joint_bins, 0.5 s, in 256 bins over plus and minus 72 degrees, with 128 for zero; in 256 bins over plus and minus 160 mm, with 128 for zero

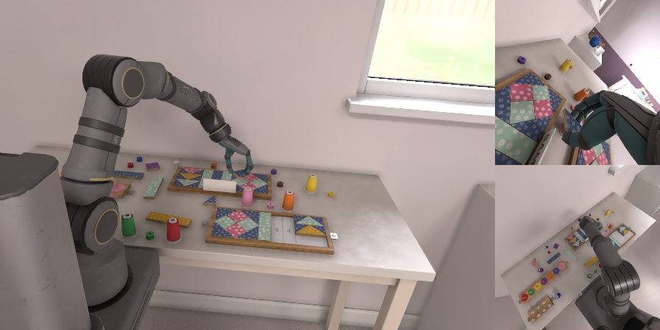R joints 14 22 -9 97 -39 58 97, 444 -257 94, 0 0 -100, -15 -99 0, 25, tips 13 20 104, 20 58 105, 6 58 105. Torso joints 451. Base. Camera -431 -306 567, 89 2 -46, 6 -100 7

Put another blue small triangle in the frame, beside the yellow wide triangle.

147 128 122 128 131 129 129 72 128 128 128 128 128 128 128 128 128 128 128 128 128
